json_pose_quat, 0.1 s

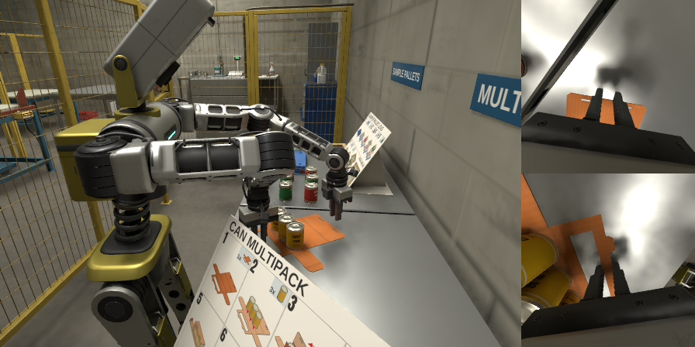R 324 61 13, 0 0 -100, -93 -37 0, 17. L 591 169 34, 5 6 -100, 33 -94 -4, 20. Base. Camera 301 -742 563, 4 93 -37, 100 -5 -2
{"right": {"position": [0.324, 0.061, 0.013], "rotation": [0.001, -0.829, 0.559, 0.000], "gripper": 0.017}, "left": {"position": [0.591, 0.169, 0.034], "rotation": [0.025, -0.985, -0.165, -0.031], "gripper": 0.020}, "base": [0.000, 0.000, 0.000]}

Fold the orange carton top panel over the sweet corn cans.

{"right": {"position": [0.326, 0.061, 0.013], "rotation": [0.001, -0.828, 0.561, 0.000], "gripper": 0.032}, "left": {"position": [0.590, 0.165, 0.021], "rotation": [0.022, -0.986, -0.161, -0.031]}}
